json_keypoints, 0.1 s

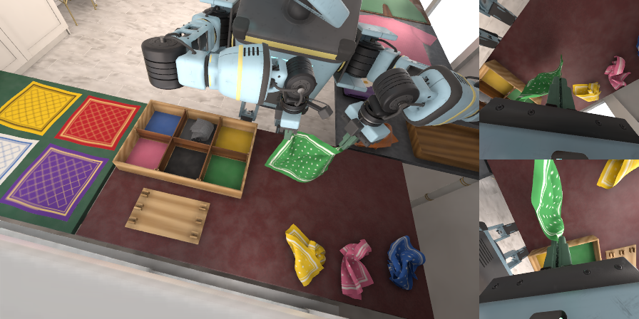R 344 60 268, 1 16 -99, 100 -5 0, 2. L 345 231 286, 0 -1 -100, 81 59 -1, 2. Base. Camera 785 -43 793, -51 -4 -86, -22 97 9
{"right": {"points": [343.6, 40.6, 386.2, 333.3, 60.6, 267.8, 355.1, 59.5, 267.8]}, "left": {"points": [345.6, 231.9, 406.5, 354.3, 237.0, 286.4, 336.6, 224.1, 286.6]}, "base": [0.0, 0.0, 0.000]}

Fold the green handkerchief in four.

{"right": {"points": [338.9, 45.5, 390.3, 328.6, 57.8, 270.9, 349.9, 57.1, 270.9]}, "left": {"points": [340.6, 234.4, 400.5, 349.3, 237.8, 280.4, 331.1, 228.3, 280.6]}}
